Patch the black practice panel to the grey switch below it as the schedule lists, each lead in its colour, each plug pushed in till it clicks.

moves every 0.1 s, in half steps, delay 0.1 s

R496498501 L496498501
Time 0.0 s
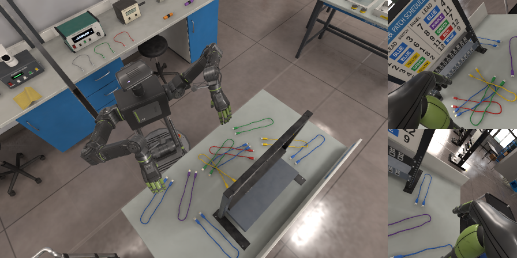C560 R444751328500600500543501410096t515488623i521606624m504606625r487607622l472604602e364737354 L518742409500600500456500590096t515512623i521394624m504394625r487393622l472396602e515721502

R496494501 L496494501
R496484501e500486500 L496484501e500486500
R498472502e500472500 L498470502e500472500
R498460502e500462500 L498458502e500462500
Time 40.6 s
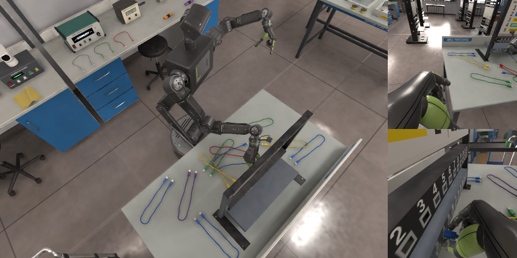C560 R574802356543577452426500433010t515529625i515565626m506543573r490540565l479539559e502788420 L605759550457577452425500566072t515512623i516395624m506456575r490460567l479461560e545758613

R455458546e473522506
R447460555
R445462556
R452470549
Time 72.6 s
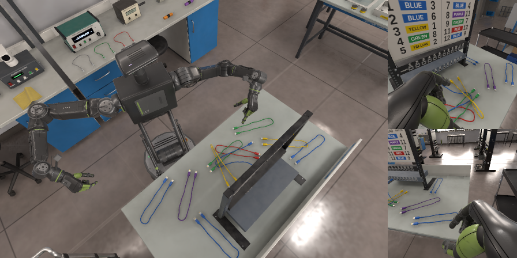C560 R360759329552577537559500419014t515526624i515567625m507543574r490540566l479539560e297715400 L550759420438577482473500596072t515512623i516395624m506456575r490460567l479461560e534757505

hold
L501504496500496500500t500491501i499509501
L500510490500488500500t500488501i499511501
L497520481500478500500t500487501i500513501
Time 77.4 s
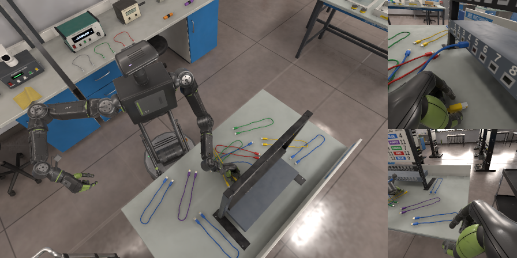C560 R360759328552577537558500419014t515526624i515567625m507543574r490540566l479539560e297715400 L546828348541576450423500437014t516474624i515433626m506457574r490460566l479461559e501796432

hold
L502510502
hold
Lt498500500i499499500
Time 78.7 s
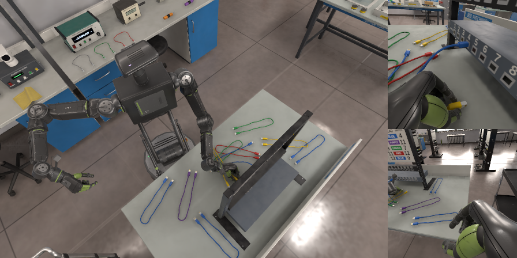C560 R360759328552577537559500419014t515526624i515567625m507543574r490540566l479539560e297715400 L546828348541576450423500437003t515467625i516441626m506457574r490460566l479461559e501796432

Lt500495498i500506498m500500499r500500499
Lt501492497i501508497m500500497r500500497l500500498
L502502502
L500506502t501492498i502508498m500500497r500500497l501500497
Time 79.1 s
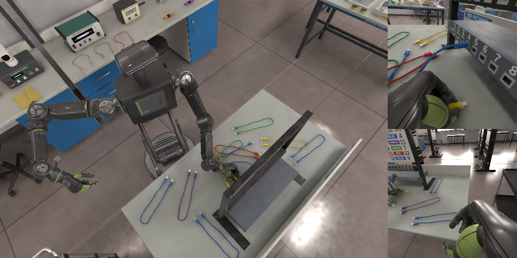C560 R360759328552577537558500419014t515526624i515567625m507543574r490540566l479539560e297715400 L547828348541576450423500437001t515466624i516443625m506456572r490460564l479461558e501796432

L500508502i501508498m500500497r500500497
L500510502m500500497l501499497
Lm500500497r500500497
L502510502
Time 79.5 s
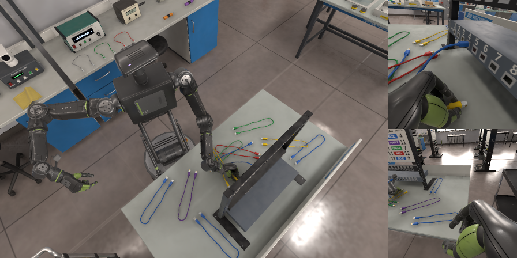C560 R360759329552577537559500419014t515526624i515567625m507543574r490540566l479539560e297715400 L546829348541576450423500437001t516466624i516443626m506456568r490460561l479460554e501796432

Lm500500497r500499497l500499498
hold
Lt500490498i502509497m500500497
L500506502t501485495i503515494m500499498r500499499
L500500502t501482494i503517493m500499498r500499499l500499499
Li502518493m500499498r500499498
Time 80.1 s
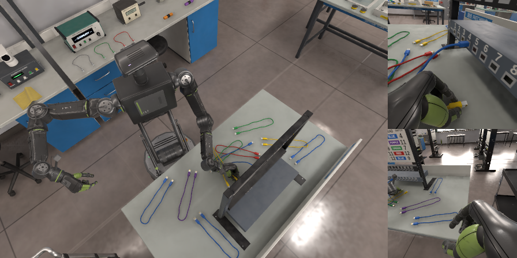C560 R360759329552577537559500419014t515526624i515567625m507543574r490540566l479539560e297715400 L546828348541576450423500437001t516465624i517444626m506455565r490458558l479459553e501796432

Ll500499499
Lr499499498l500500499
hold
L500500502t501485495i503515494
L500492502
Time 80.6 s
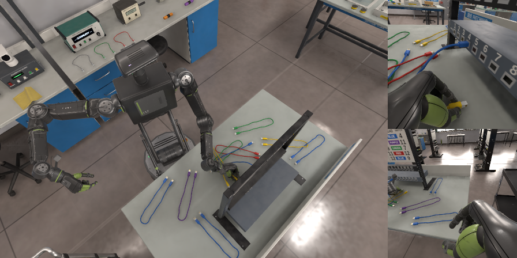C560 R360759328552577537558500419014t515526624i515567625m507543574r490540566l479539560e297715400 L546828348541576450423500437001t516465624i516444626m506455563r490457556l478458551e501796432

L502482502t501486496i503514495
L504462503500498500500i502514495
L503444505500496500500
L508428513500490500500e516488490
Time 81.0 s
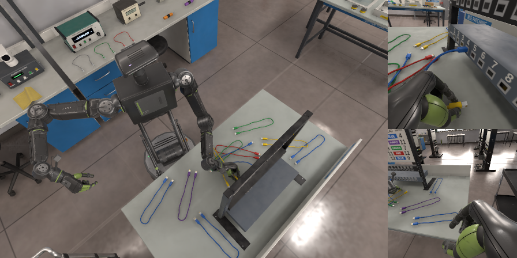C560 R360759328552577538559500419014t515526624i515567625m507543574r490540566l479539560e297715400 L547821348541576451423500436001t515465625i516443626m506455563r490457556l478458551e502795431

L515420524500486500500t501488496i502512495e520486489
L526424540500486500500t501489497i502511496e524490502
L536432556500490500500t501490497i502510497e532494519
L546452572t501489497i502511497e538502546
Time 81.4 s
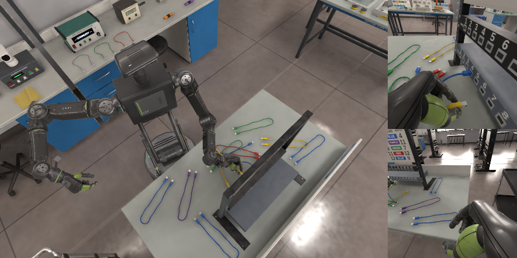C560 R360759328552577538559500419014t515526624i515567625m507543574r490540566l479539560e297715400 L552805356546576455430500429001t515465625i516443626m506455563r490457556l478458551e507793432

L552472583500502500500i502512496e538506567
L558488588500504500500t501490497i501511496e536506582
L559494590500504500500t501492498i501509497e534502586
L557494590500504500500t500493498i500507498m500500501r500500501l501500501e531498588
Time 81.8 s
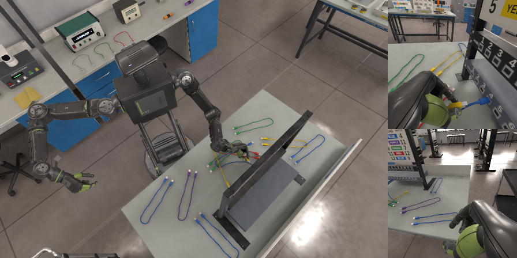C560 R360759329552577537558500419014t515526624i515567625m507543574r490540566l479539560e297715400 L564801374545577454428500431001t515465625i516443626m506455563r490457556l478458551e515794449

L556488585500504500500t501494498i501506498m500501502r500500502l501501502e528494585
L547482574497504504500m500501503r500501503e523490572
L540480559493502507500t501495498i501506498m500501503r500501503l500501502e516490557
L527486538486500514500t500493498i501507498m500500503l500501502e505494535
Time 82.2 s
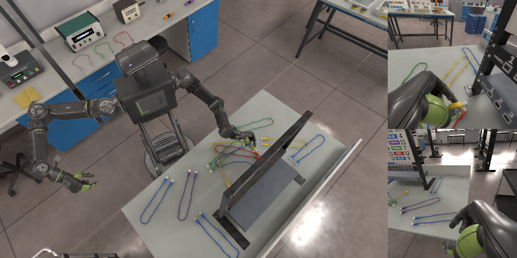C560 R360759329552577537559500419014t515526624i515567625m507543574r490540566l479539560e297715400 L574798390541576450426496433001t516466625i516443626m506456566r490458559l479459553e520793465

L513492520481500521500t500489497i501511496m500500501l500500501e497502518
L507498509476500527500t501484495i502515494m500500499r500499499l500499499e493506507
L505502505475500529500i503516494m500500497r500499498l501499498
L505500505476500527500r500499497
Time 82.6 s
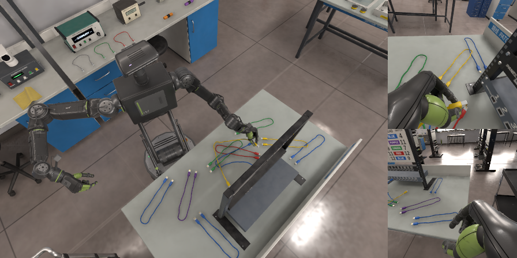C560 R360759329552577537559500419014t515526624i515567625m507543574r490540566l479539560e297715400 L575797392527573437429471436001t515466624i516444626m507456566r490458559l478459553e519794467

L505500505476500527500i502514495m500499497l500499498
L503502505476500527500r500499498
L503502505475500529500
L503502505475500529500t501486496
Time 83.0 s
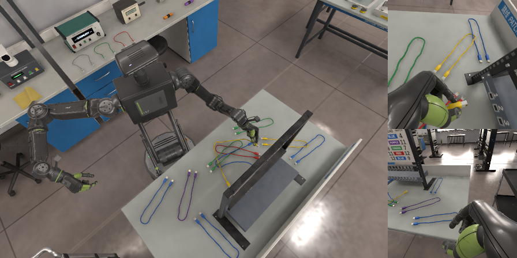C560 R360759329552577537559500419014t515526624i515567625m507543574r490540566l479539560e297715400 L575798392513564425438446443001t515465624i516444626m507455563r490457556l478458551e516795466

L505502505476500527500t501487496i502513495
L504504503476500527500e492504497
L504502503474500526500t501489497i502512496
L503504505474500526500i502511496
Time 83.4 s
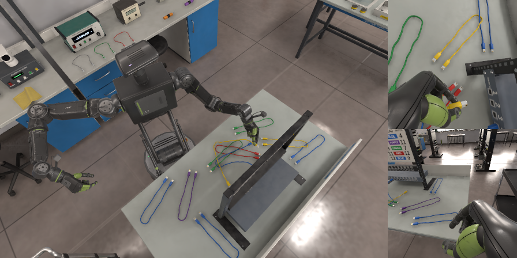C560 R360759329552577537558500419014t515526624i515567625m507543574r490540566l479539560e297715400 L575798392501550414451425456001t515465625i516444626m507455563r490457556l478458551e514797465

L503504505476502527500
L503502505476502527500t501490497
L504504503475500529500i502510497
L502504502475500529500
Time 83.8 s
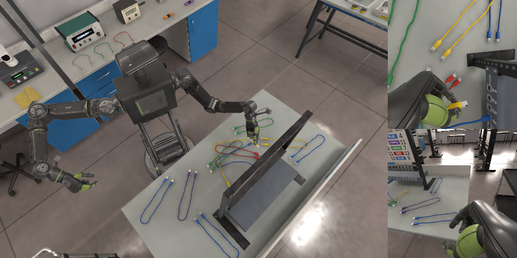C560 R360759329552577537558500419014t515526624i515567625m507543574r490540566l479539560e297715400 L575798392492532406468410472001t515466625i516444626m507455563r490457556l478458551e513798462

L502504502476500527500
L502504502476500527500
L502506502476500527500t502492498i501509497
L505506497478500525500t502493498i500508497m500500501r500500501l501501501
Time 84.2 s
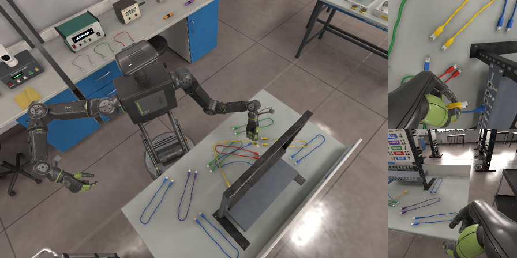C560 R360759329552577537558500419014t515526624i515567625m507543574r490540566l479539560e297715400 L576798392487512402488401489001t514465625i517443626m507455563r490457556l478458551e512798459

L506508489481500521500m500501502r500501501
L512514475488500514500t502493498r500501502l501501502
L518520462493500507500t502492498
L523524453497500504500t502489497i502511496
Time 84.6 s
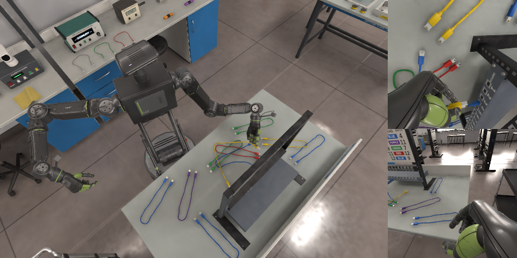C560 R360759329552577537558500419014t515526624i515567625m507543574r490540566l479539560e297715400 L578800387486500401499400500001t515466625i516443626m507456565r490458558l479459553e513797454

L526526447t502488497i502512496m500499499r500499499l500499499
L526526447t502488496r500499498
L521524453i502512496m500499498l500499498
L517516466t502489497
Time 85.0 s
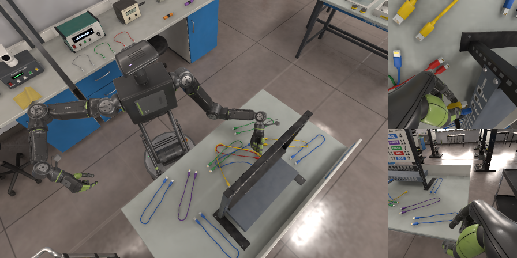C560 R360759328552577537558500419014t515526624i515567625m507543574r490540566l479539560e297715400 L583806375486500401500400500001t515465624i516443626m507455564r490457557l478458552e517793448

L511508479
L505504493
hold
Lt502490497i501510496r500500499
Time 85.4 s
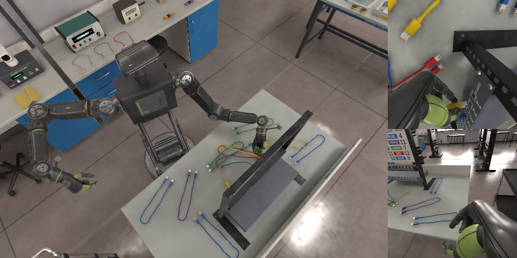C560 R360759328552577537559500419014t515526624i515567625m507543574r490540566l479539560e297715400 L584808372486500401500400500001t515465625i516443626m507455563r490457556l478458551e518791446

Lt502491497i501510497
Li501509497r499500500
Lm500500501l500501501
L502498502i502510497
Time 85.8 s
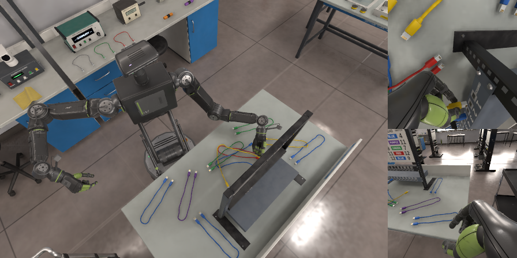C560 R360759328552577537558500419014t515526624i515567625m507543574r490540566l479539560e297715400 L584808372486500401500400500001t515465624i516443626m507455563r490457556l478458551e518792446

L504500503t503490497i502511496
Lt503489497i502512496m500500499l501500499
hold
Lt502488497i502512496
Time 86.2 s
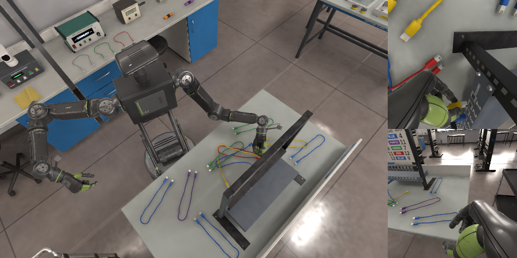C560 R360759328552577537559500419014t515526624i515567625m507543574r490540566l479539560e297715400 L585808372486500401500400500001t515465624i516443626m507455563r489457556l478459551e519791446

Ll500499500
hold
Lt502490497i501511496
Lt502492498i501509497
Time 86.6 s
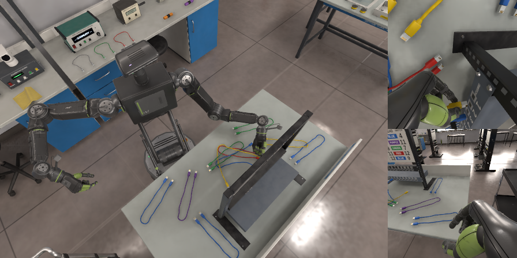C560 R360759328552577537559500419014t515526624i515567625m507543574r490540566l479539560e297715400 L585808372486500401500400500001t515465625i516443626m507455563r489457556l478458551e519791446

Lt502494498i501508497m500500501l501501501
Li501507498m500501502r500501501
Lt502494498m500501503r501501502l501501502
Lt502492498i501509498
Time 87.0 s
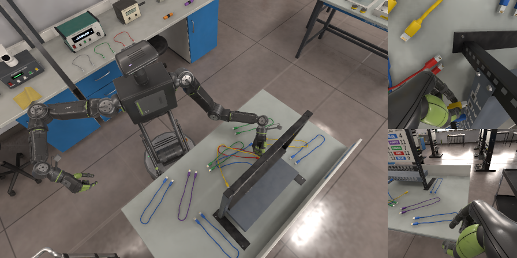C560 R360759328552577537559500419014t515526624i515567625m507543574r490540566l479539560e297715400 L585808372486500401500400500001t515465625i516443626m507456565r490458557l478459552e519791446

Lt502490497i502512496m500500501
Li502511496m500500499r500499499l500499499
Lt501492498i501509497
Lt501493498i501507497l500500499
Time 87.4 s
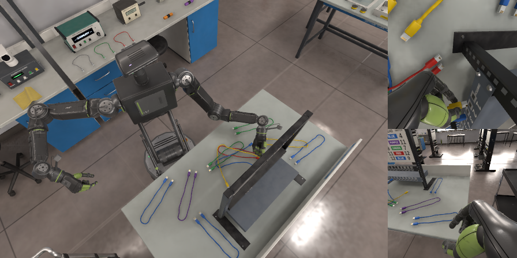C560 R360759328552577537559500419014t515526624i515567625m507543574r490540566l479539560e297715400 L585808372486500401500400500001t516466625i516443626m507456565r490457558l478458552e519791446

Lt501491498i501509497
L500498500t501492498
L497498493t502489497i502511496
L496498487i502512496m500499499
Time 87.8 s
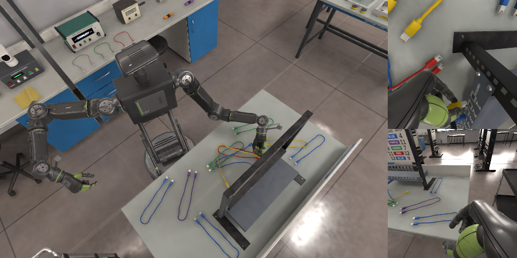C560 R360759329552577537559500419014t515526624i515567625m507543574r490540566l479539560e297715400 L584808372486500401500400500001t515465625i516443626m507456565r490457557l478459552e519791445

L498498488r500500499
L501498492t502490497i502511497l500499499
L503498496m500500499
Li502510496
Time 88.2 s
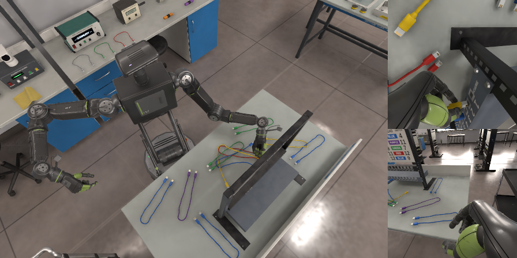C560 R360759328552577537559500419014t515526624i515567625m507543574r490540566l479539560e297715400 L584808369486500401500400500001t515465625i516443626m507455564r490457557l478458551e519791444

Lt501492498i501509497l501500500
Lt501494498i500507497m500501502r500500501l501501502
Lm500501503r500501502
Lt501493498i501508497
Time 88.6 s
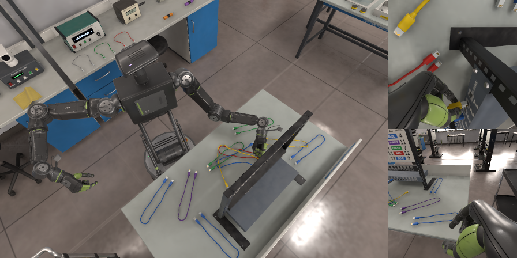C560 R360759328552577537559500419014t515526624i515567625m507543574r490540566l479539560e297715400 L584808369486500401500400500001t515466625i516443626m507456565r490458558l479459552e519791444

Lt502490497i502510497
Lt502485496i502515495m500500499r499500499
Lt503482494i503518493m500499498r499499499l500500499
Lt503483494i503517493r500499498
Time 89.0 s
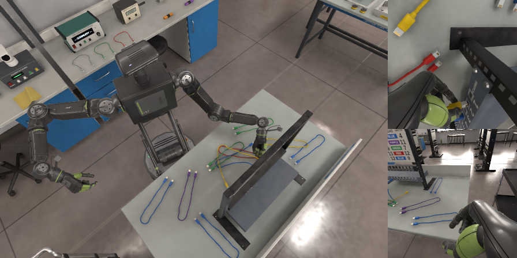C560 R360759328552577537559500419014t515526624i515567625m507543574r490540566l479539560e297715400 L584808369486500401500400500000t515465625i516444626m507456565r490458558l478459553e519791444

Lt502486496i502515495m500499498r500499498l500499498
Lt502488496i502513495
Lt502489497i502512496
Lt502491497i502510496
L502500498t502492498i502508497l500500501
